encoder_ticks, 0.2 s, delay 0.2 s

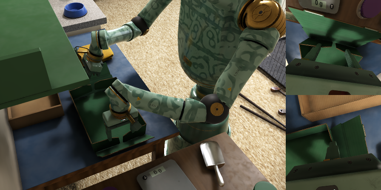R joints 35 15 -33 92 49 -107 -113, 550 -163 72, 43 -1 -90, -2 -100 0, 0. L joints 50 22 -46 79 90 -120 -12, 515 163 71, 1 -9 -100, 100 1 0, 77. Torso joints 409. Base. Camera 726 806 879, -31 -66 -68, -90 43 -1
2443,2222,1669,3090,2607,835,766,0,2614,2294,1523,2944,3069,688,1917,77,409,0,0,2048

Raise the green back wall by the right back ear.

2447,2243,1709,3149,2649,779,759,36,2605,2285,1523,2921,3039,716,1888,79,410,0,0,2048
